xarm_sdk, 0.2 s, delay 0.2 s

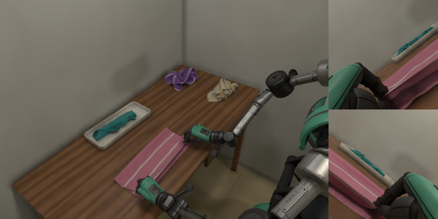R 566 39 806, 62 5 -79, 78 7 62, 0, tips 17 47 124, 25 50 126, 7 49 125, -10 42 58, -22 40 52. L 578 365 806, 61 -10 -78, -77 13 -62, 0, tips 14 -40 124, 21 -50 125, 6 -51 125, -10 -41 58, -22 -41 52. Base. Camera 129 815 1708, 46 -63 -62, -82 -56 -4
right.set_servo_cartesian([566.0, 39.4, 805.5, 141.8, 0.3, 94.6])
right.set_gripper_position(0)
right.move_thumb(16.6, 46.8, 123.9)
right.move_index(25.3, 50.3, 125.6)
right.move_middle(7.1, 49.2, 124.7)
right.move_ring(-9.9, 41.9, 57.9)
right.move_little(-21.7, 40.5, 52.4)
left.set_servo_cartesian([578.0, 364.9, 806.3, -141.5, 0.2, -99.7])
left.set_gripper_position(0)
left.move_thumb(14.1, -39.9, 124.0)
left.move_index(21.4, -50.0, 124.9)
left.move_middle(6.2, -51.3, 125.3)
left.move_ring(-9.9, -41.3, 58.0)
left.move_little(-21.8, -40.6, 52.3)
base.move(0.0, 0.0, 0.0)

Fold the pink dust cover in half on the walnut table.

right.set_servo_cartesian([566.1, 39.3, 805.6, 141.8, 0.3, 94.7])
right.set_gripper_position(244)
right.move_thumb(14.6, 26.7, 124.3)
right.move_index(23.6, 66.5, 124.4)
right.move_middle(6.6, 67.0, 125.1)
right.move_ring(-9.9, 39.9, 64.9)
right.move_little(-20.8, 39.6, 58.3)
left.set_servo_cartesian([577.9, 364.9, 806.5, -141.5, 0.1, -99.7])
left.set_gripper_position(217)
left.move_thumb(15.2, -27.9, 124.8)
left.move_index(23.5, -66.3, 125.5)
left.move_middle(6.5, -65.9, 126.0)
left.move_ring(-9.9, -40.7, 66.0)
left.move_little(-20.8, -39.6, 59.3)
base.move(0.1, 0.0, 0.0)
